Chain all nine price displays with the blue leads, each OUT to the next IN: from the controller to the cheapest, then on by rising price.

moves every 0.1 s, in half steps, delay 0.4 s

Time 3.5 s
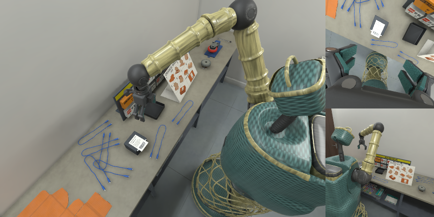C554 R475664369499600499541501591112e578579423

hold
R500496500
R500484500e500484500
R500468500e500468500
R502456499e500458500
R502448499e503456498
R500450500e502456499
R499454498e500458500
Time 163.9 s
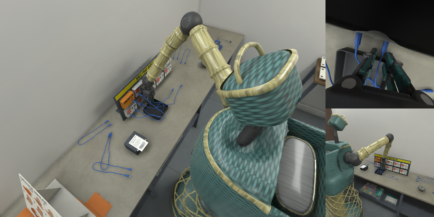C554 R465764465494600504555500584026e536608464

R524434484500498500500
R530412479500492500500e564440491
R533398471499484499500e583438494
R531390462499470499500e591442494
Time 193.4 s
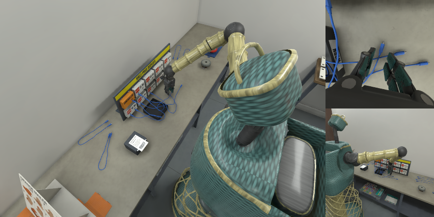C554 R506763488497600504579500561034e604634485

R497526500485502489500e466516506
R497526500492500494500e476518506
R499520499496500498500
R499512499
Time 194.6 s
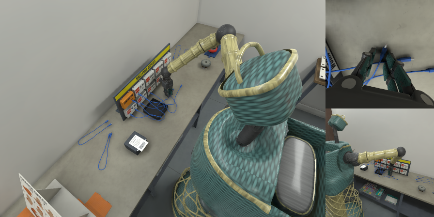C554 R505771489506599491579500561030e593637486

hold
hold
R500488500
R499476499
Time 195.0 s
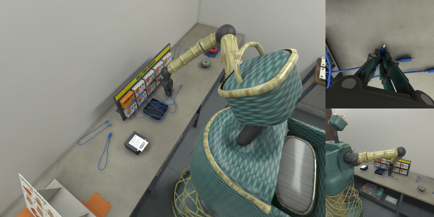C554 R505771489506599491579501561011e593638486

R499454496
R496436493501498499500e527480495
R488418484503492500500
R482408471504488502500
R472406456505486503500e513460488
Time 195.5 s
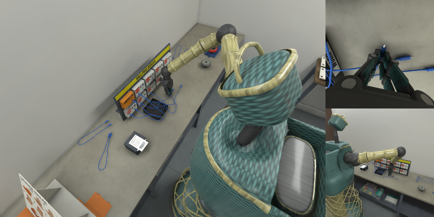C554 R505769489506599491579501561011e594636486

R464410447504482504500e504462489
R461416441504480504500e492460488
R458420438504480504500e487460488
R453426435504480504500e477460489
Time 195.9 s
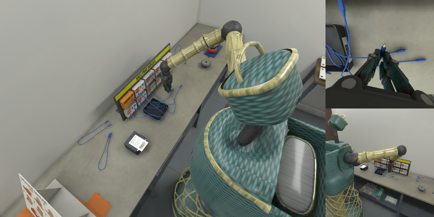C554 R503753485505600494576500565011e600630484

R446432433505482506500e462460488
R433448436504484504500
R423470446501486504500
R425506470500490503500
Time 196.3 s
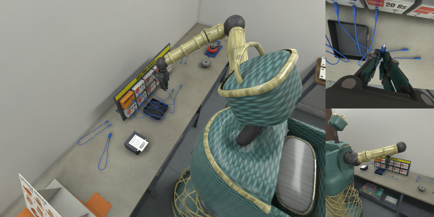C554 R495735473502600498566500575011e600622482

R436534498500496503500e431508500
R455546513500498503500e449522505
R472542517
R484530512
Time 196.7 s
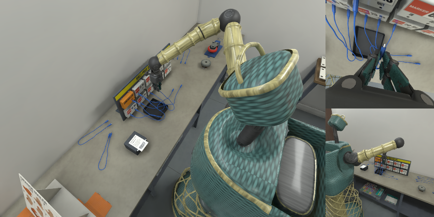C554 R481723460499600501557499582011e587612479

R490516506
R494506502
R499502501
hold
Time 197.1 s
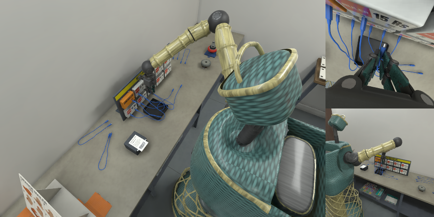C554 R471731461498600501555500584011e574614479

hold
hold
R490502506
R482506516
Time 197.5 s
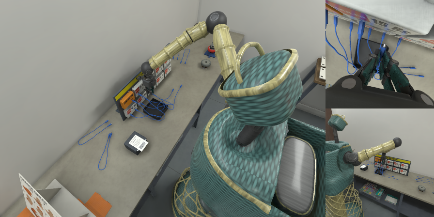C554 R469733462498600502555500584011e572615479

R478506517
R479502513
R484498509
R488498505e496506501
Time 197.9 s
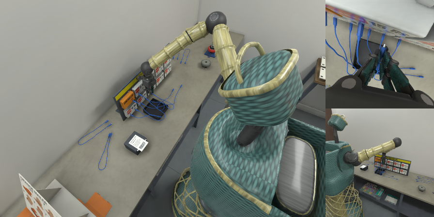C554 R468734463498600502555500584011e572615479

R491498502
R491498502
R491498502
R491500505
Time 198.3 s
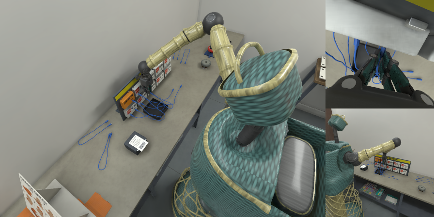C554 R464734466498600502555500584011e568616478

hold
hold
hold
R491498505
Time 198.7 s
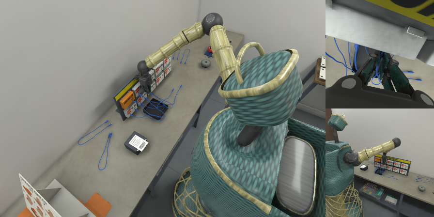C554 R463734467498600501555500584011e567617478

R490498506
R487498509
R484498509
R481498512
R479498513
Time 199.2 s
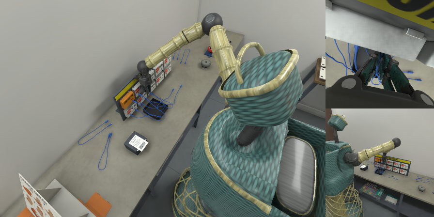C554 R463734467498600501554500584011e566617478

hold
R487498509
hold
hold
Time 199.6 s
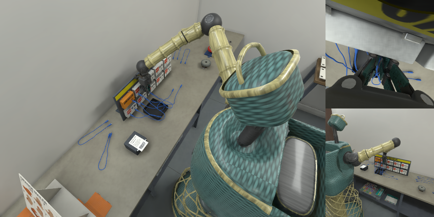C554 R462734467499600501555500584012e565617478

R491498505
R494500505
R490500506
R484500509
R482500513
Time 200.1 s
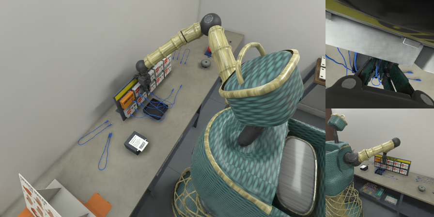C554 R462734468499600501555500584011e564617478

R481500514
R481500512
hold
hold
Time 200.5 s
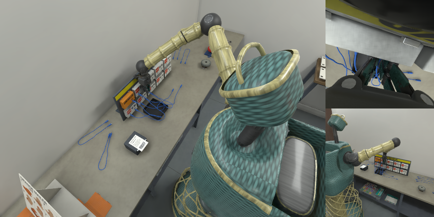C554 R462734468499600501555500584011e564617478

R493500504e508504503
R497500503501500504515
hold
hold
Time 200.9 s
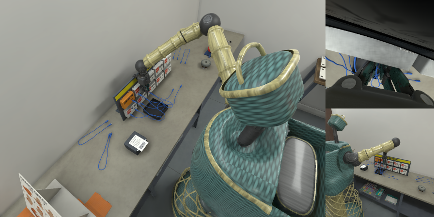C554 R460734469499600501555500584011e563617478

R500500500
R501500501
hold
hold
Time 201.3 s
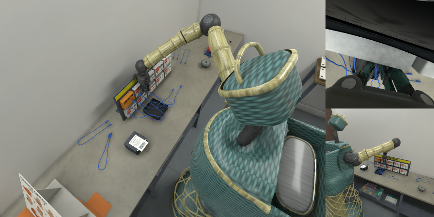C554 R460734469498600501555500584024e564618478

hold
hold
hold
R499498499
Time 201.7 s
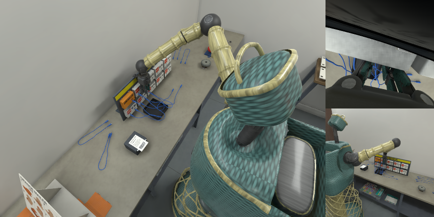C554 R460734469497600501555500584026e565618478

R496500496
hold
hold
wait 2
Re485474486
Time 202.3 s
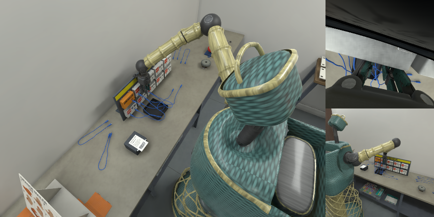C554 R460734469497600501555500584026e565618478

Re470448473
Re464440465
R499496499e460440461
Re460442458
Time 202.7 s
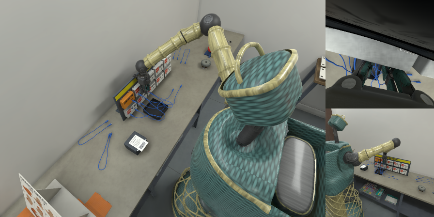C554 R460735469497600501555501584026e564618478

Re459446456
R500498500e459448456
R499498499e455452455
Re455454452
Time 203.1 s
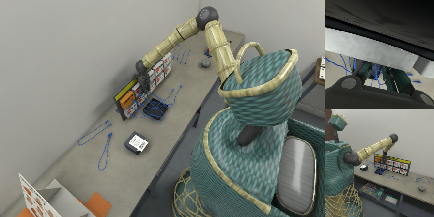C554 R460735469497600501555501584026e557606471

Re455460452
Re456464453
Re456468453
hold
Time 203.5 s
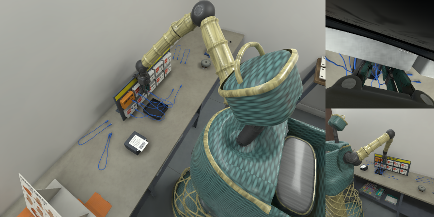C554 R460735469497600501555501584026e548595462

hold
hold
R500498500500500500508
R506492495
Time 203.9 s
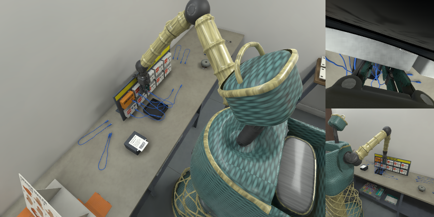C554 R460735469497600501555501584026e539587452

R516484488
R532470479
R550458472
R573448470503506500500
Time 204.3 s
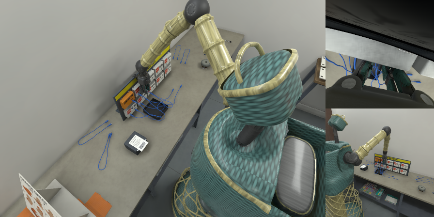C554 R460734469498600501555501584029e538587451

R592448477501516499500
R606462499500530500500
R609482526500542500500
R603506550500550500500
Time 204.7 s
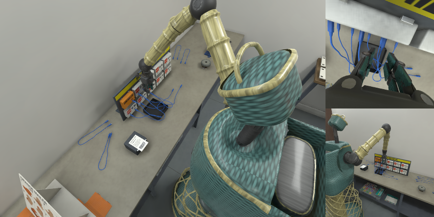C554 R468727464497600501555500583034e544580449

R591522564500556500500e527494503
R581532570501560499500e509506510
R575536573501562499500
R573538574501562499500
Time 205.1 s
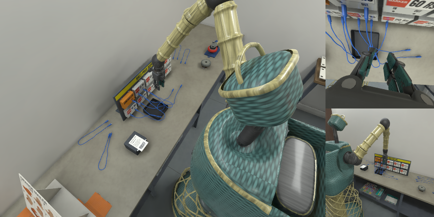C554 R490721466497600503574501567034e558568442

R571538574503562500500
R569540572503560500500
R569542572503558500500
R567552569503556497500e491540535
